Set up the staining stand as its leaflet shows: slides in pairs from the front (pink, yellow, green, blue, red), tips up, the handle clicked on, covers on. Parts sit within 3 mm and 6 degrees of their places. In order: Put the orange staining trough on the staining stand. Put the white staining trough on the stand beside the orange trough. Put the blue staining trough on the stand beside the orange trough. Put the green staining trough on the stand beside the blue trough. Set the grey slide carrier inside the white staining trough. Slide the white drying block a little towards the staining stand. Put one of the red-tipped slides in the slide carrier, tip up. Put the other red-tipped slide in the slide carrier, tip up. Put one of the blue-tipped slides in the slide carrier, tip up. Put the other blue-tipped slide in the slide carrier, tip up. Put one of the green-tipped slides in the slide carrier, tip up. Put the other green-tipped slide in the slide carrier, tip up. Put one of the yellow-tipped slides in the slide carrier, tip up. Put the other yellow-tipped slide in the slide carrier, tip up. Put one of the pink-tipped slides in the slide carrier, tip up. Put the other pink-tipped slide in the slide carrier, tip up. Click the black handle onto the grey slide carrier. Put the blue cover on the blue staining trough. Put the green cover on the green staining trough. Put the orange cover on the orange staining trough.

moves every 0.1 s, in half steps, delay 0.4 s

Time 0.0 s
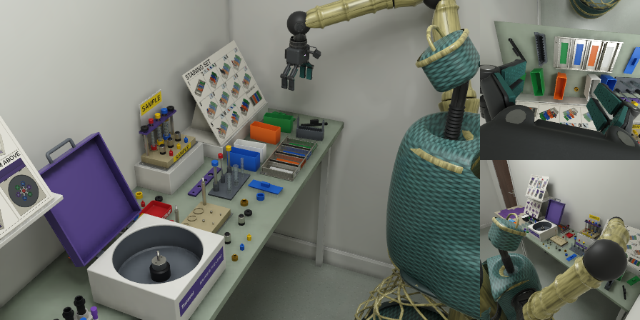C531 R545716746499600500439500421112e662631736

hold
Re497490485
Re489474459
Re484466442
R499498496e481468437
Re479470437
Re477472437
Re475474436
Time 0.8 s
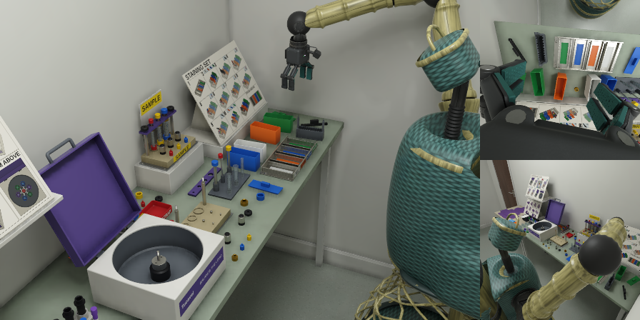C531 R545716746499600500439500421112e661628732

Re473476436
Re473480436
Re471482438
Re476488453
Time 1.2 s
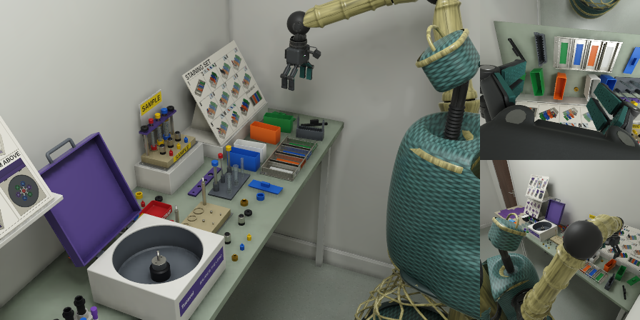C531 R545716746499600500439500421112e656622718

hold
hold
hold
hold
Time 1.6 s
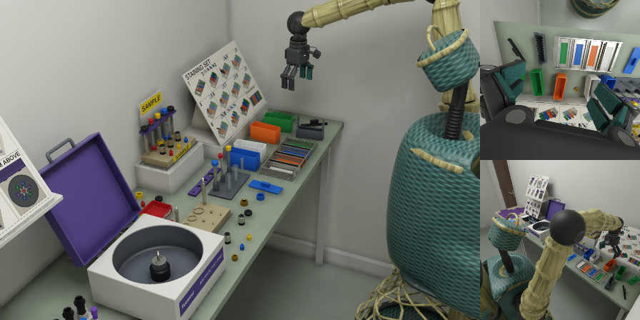C531 R545716746499600500439500421112e650617704

R479482482
R458462466
R442450452
R435446447
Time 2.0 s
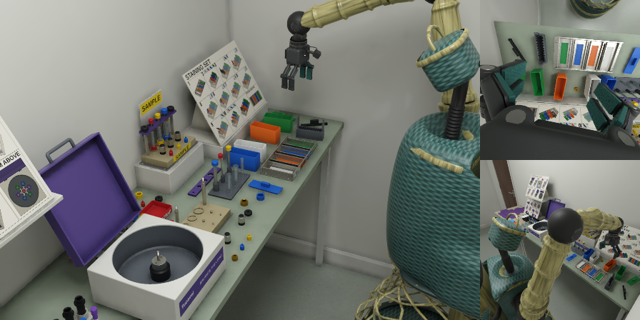C531 R545716746499600500439500421112e649617702

R435446447
R440448450
R453460459
R465472471
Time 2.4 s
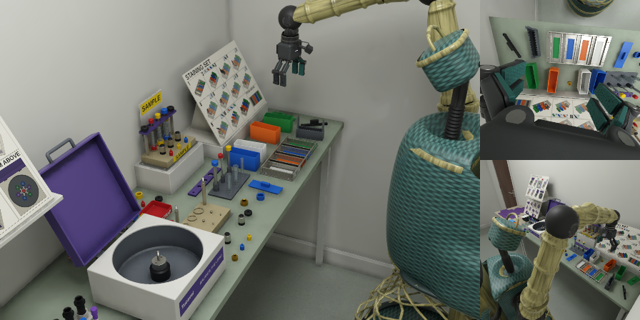C531 R535707738500600501439500421112e644616697

R482484486
hold
hold
hold
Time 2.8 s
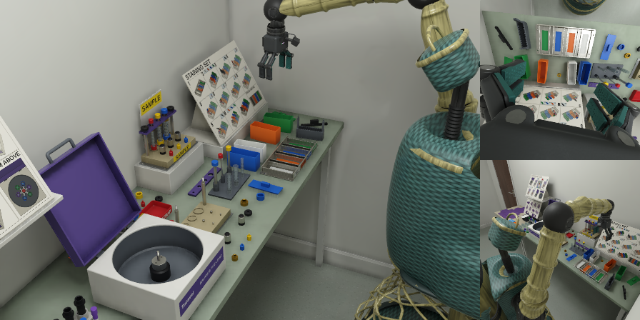C531 R523697728500600501439500421112e635617691

hold
B500500504
B500500510
B500500517
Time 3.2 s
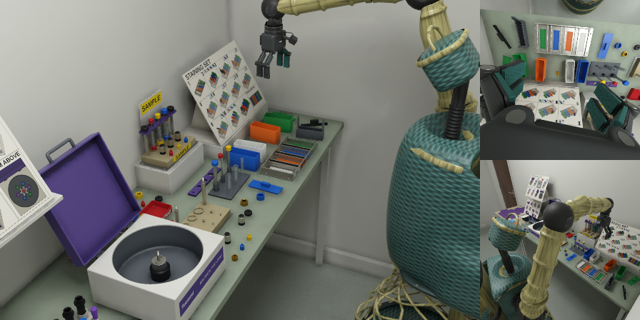C531 R522696727499600500439500421112e634618690

B500500523
R498500498 B500500530
B500500537
R498500498 B500500543
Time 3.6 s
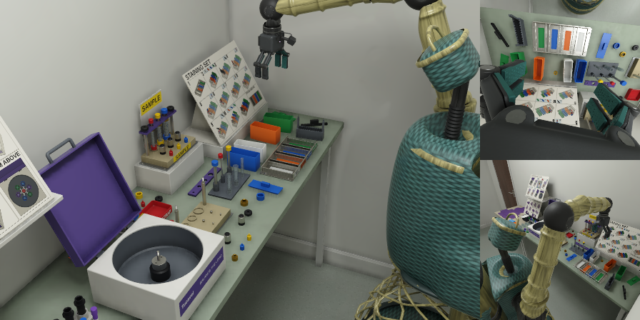C531 R519696725499600500441500419112e633618690

R498500498 B500500549
R498500498 B500500555
B500500559
B500500564
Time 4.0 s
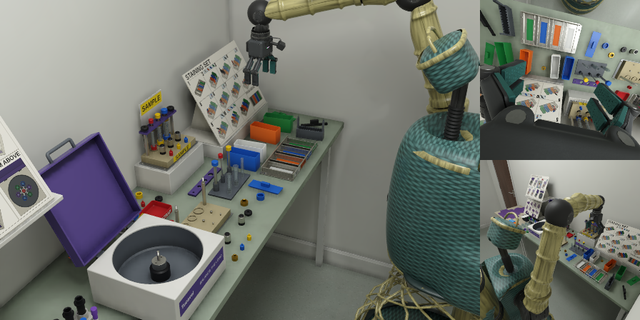C531 R508696710499600500449500414112e625618687

R500500498 B500500568
B500500572
B500500575
R500498498 B500500577
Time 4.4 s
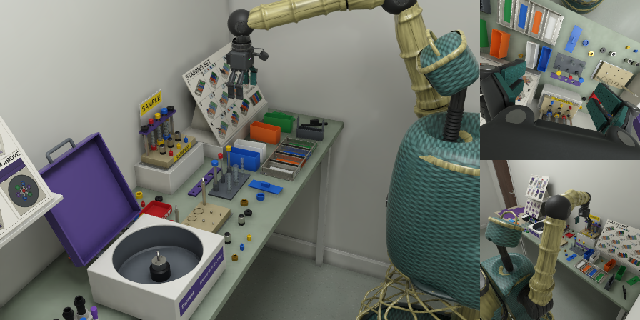C531 R492696683499600500465500406112e612618681

B500500579
B500500581
B500500582
B500500584
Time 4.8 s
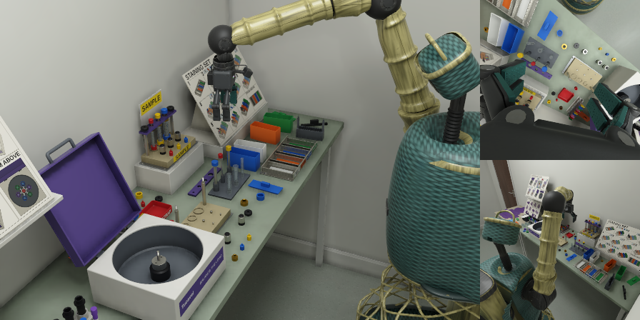C531 R480696643499600500487500401112e597618669

B500500583
B500500582
B500500580
B500500578
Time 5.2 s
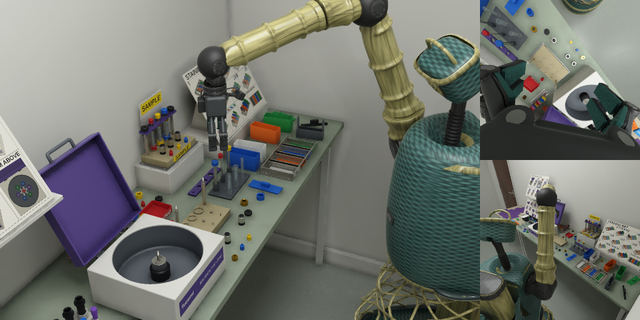C531 R476696598500600500512500401112e584618653

B500500575
B500500572
B500500568
B500500564
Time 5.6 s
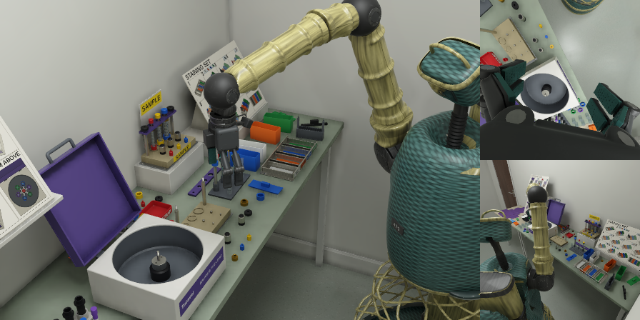C531 R484696553500600500536500407112e575618633

R500500502 B500500559
B500500554
B500500549
B500500544
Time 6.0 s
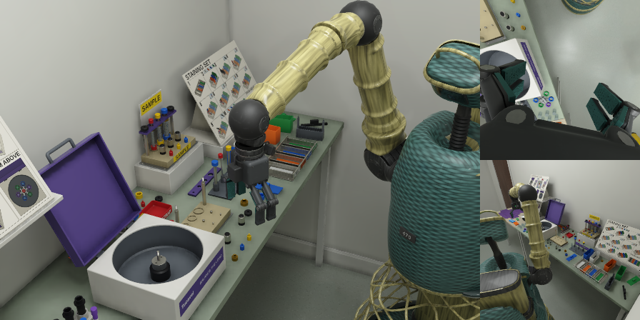C531 R500696517500600500556500417112e571618614

B500500537
B500500531
R500500502 B500500524
B500500517
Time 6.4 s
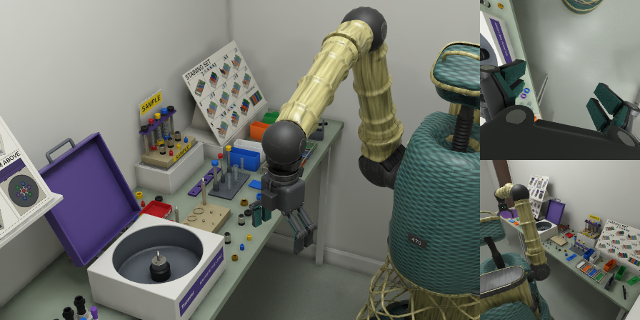C531 R517696493500600500569500427112e571618600

R497498504 B500500510
B501500504
B505500500
B513500499
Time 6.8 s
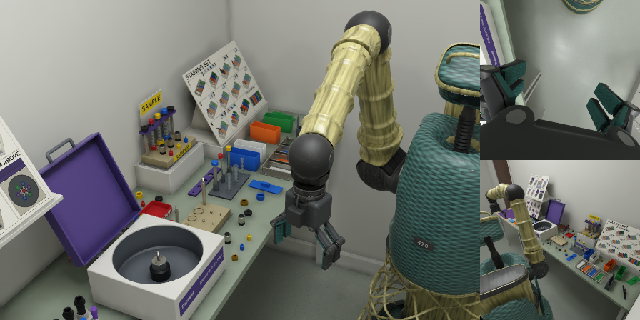C531 R528696482500600500575500434112e573618592

B523500499
R499504496 B532500499
B540500499
B547500498
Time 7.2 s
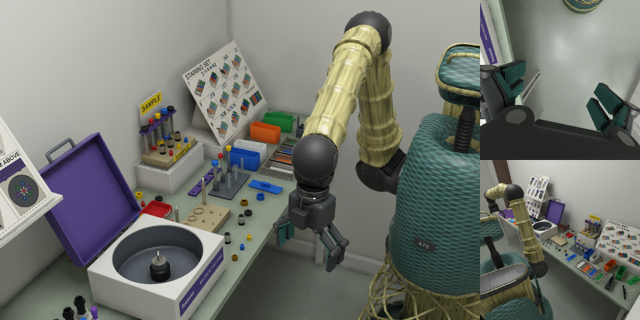C531 R528696480499600499576500435112e572618590

B553500498
B558500498
B563500498
B567500498
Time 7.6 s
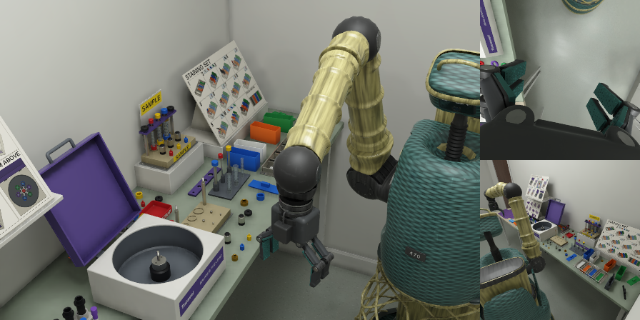C531 R518696468499600499576500434112e563618580

B567500499
B568500499
B567500498
B566500498
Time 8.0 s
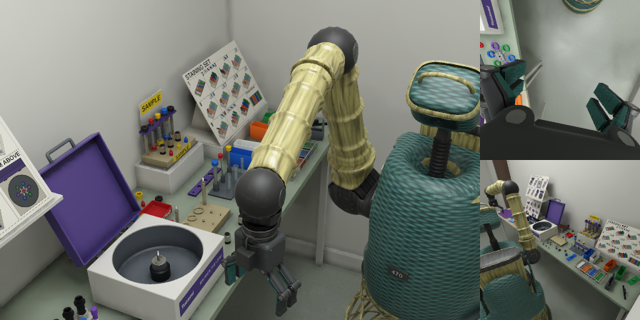C531 R499696449500600499575500434112e546618561

B562500498
B557500498
B552500499
B544500499
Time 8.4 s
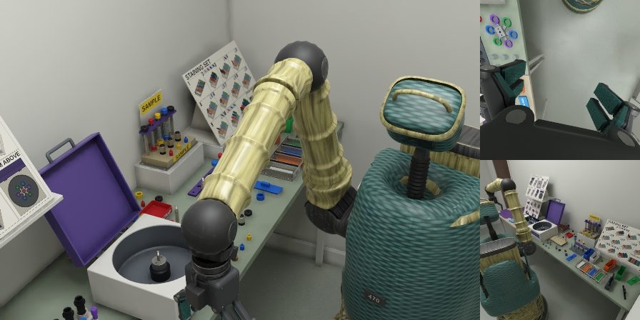C531 R479696427500600499575500434112e527618539

B537500499
B529500499
B521500500
B511500500
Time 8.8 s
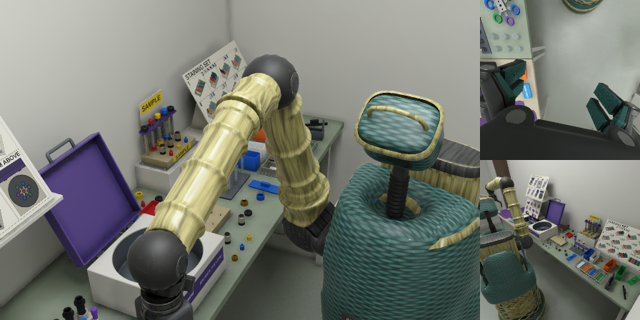C531 R462696409500600500575500433112e509618520

B503500499
B500500495
B500500489
B500500483
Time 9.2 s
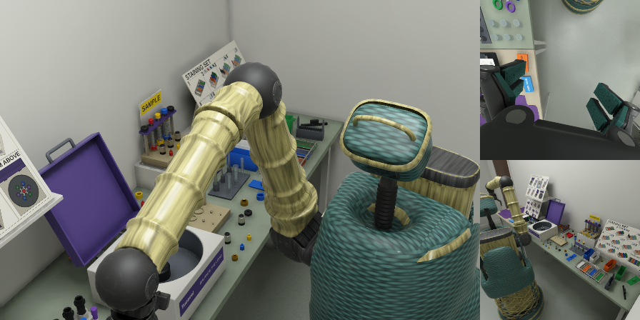C531 R454696400500600500574500433112e500618510

B499500476
R499498504 B499500470
B500500464
B500500459
